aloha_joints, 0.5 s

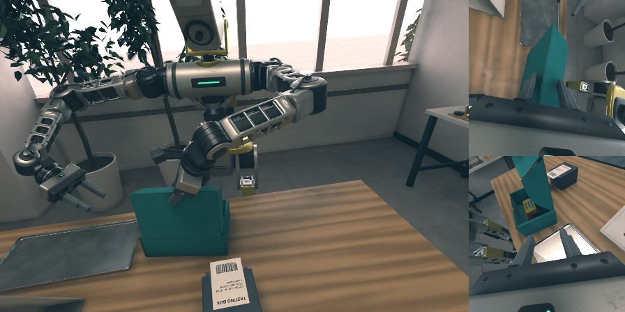R joints 60 82 -83 88 -30 62 -98, 410 -330 166, 18 82 -55, 97 -23 -2, 50. L joints 90 15 -97 72 -53 65 -37, 460 -67 224, -26 -56 -78, -95 1 31, 41. Torso joints 468. Base. Camera 943 115 584, -88 -5 -48, -2 100 -6
[1.571, 0.262, -1.690, 1.265, -0.921, 1.136, -0.654, 0.37, 1.041, 1.425, -1.441, 1.543, -0.531, 1.077, -1.716, 0.45, 0.468, 0.000, 0.000, 0.000]

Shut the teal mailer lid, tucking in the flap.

[1.909, 0.233, -2.055, 1.931, -1.678, 0.705, 0.147, 0.36, 1.042, 1.423, -1.441, 1.538, -0.531, 1.080, -1.717, 0.45, 0.468, 0.000, 0.000, 0.000]
